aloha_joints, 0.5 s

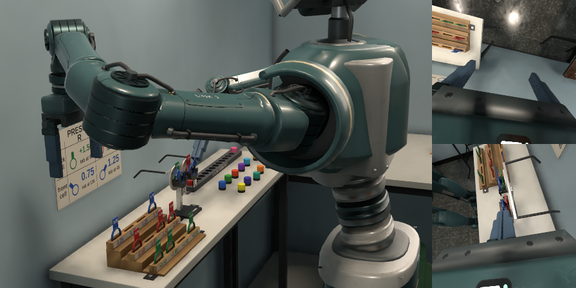R joints 81 71 -95 92 -47 65 -85, 446 -278 137, 0 71 -70, 100 0 1, 1. L joints 114 63 -96 109 -75 101 -133, 411 296 294, 0 0 -100, 0 100 0, 110. Torso joints 451. Base. Camera -221 1181 614, 37 -89 -27, -92 -38 -2
[1.988, 1.098, -1.675, 1.895, -1.302, 1.766, -2.329, 1.00, 1.408, 1.239, -1.658, 1.610, -0.818, 1.131, -1.483, 0.01, 0.451, 0.000, 0.000, 0.000]

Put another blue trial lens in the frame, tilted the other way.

[1.988, 1.098, -1.675, 1.894, -1.302, 1.766, -2.329, 1.00, 1.406, 1.239, -1.659, 1.614, -0.821, 1.127, -1.481, 0.12, 0.451, 0.000, 0.000, 0.000]
